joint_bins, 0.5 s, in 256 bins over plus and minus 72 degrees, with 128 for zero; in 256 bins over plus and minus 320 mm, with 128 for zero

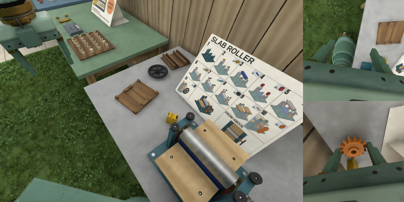R joints 59 45 -43 52 -137 91 102, 590 -448 35, 19 18 -96, -73 69 -1, 62. L joints 107 72 -79 116 151 -135 -40, 403 357 303, 0 0 -100, 70 -72 0, 86. Torso joints 322. Base. Head 12 52. Camera 146 15 551, 60 13 -79, 21 -98 0

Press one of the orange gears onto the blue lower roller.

81 160 156 174 163 111 98 122 128 128 128 128 128 128 128 200 128 128 128 128 128 128
